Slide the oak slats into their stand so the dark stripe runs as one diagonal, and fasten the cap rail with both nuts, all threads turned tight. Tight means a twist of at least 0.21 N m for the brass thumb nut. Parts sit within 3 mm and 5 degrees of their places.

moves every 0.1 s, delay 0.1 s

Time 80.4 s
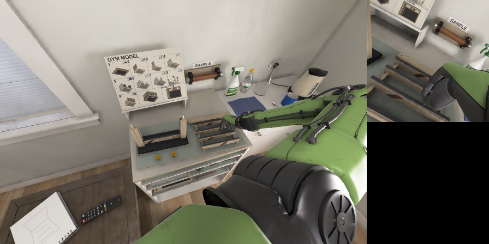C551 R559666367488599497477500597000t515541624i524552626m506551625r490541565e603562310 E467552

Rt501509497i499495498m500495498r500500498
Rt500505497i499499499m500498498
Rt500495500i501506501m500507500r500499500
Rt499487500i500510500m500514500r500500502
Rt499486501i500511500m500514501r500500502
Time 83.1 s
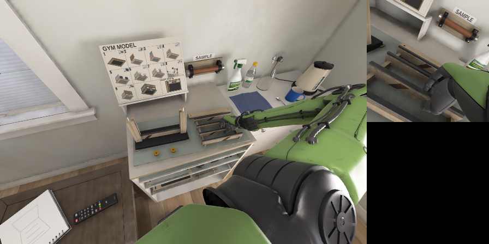C551 R559666367488599497477500597012t515533624i524561625m507560626r490540566e603562310 E467552

Rt500504500i500495500m500494500
Rt500503500i500495500m499499499
Rt500505498i499498499m499497498
Rt501510496i499497498m499495497r500500498
Rt501515494i498495497m500492496r500500497
Rt501513496
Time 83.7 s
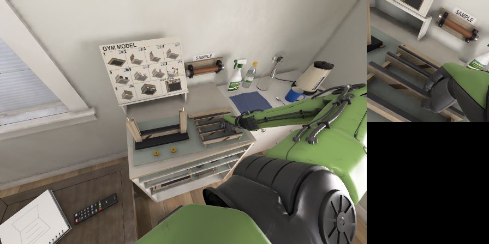C551 R559666367488599497477500597008t515535624i524559625m506558626r490541565e603562310 E467552

Ri499494498r500500497
Rm499492497r500500497
hold
Rr500500497
hold
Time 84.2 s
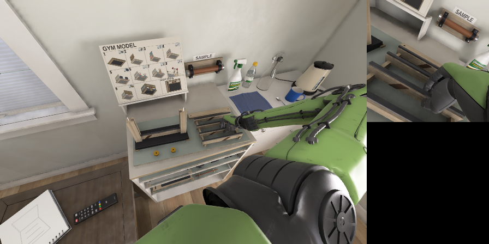C551 R559666367488599497477500597008t515536624i524558625m506558626r490541560e603562310 E467552

R500498499
R500493499r500501498e500493500
R499485499e500485500
R499477499e499478502
R500474499r500501499e498475503
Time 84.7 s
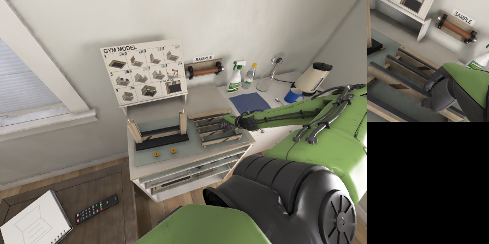C551 R559666367488599497477500597008t515536624i524558625m506558626r490542557e603562311 E467552

R501474499e499475502
R501479499e501480499
R501487499e501488498
hold
hold
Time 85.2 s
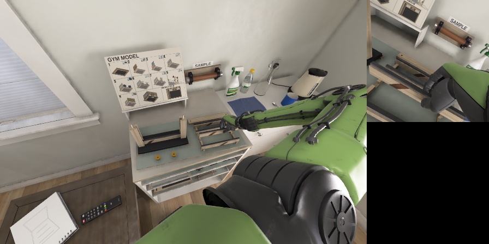C551 R559666367488599497477500597008t515536624i524558625m506558626r490542557e603562310 E467552

hold
R499500501
hold
R497497501502502500500
R492493503504504500500m500494497r500501499
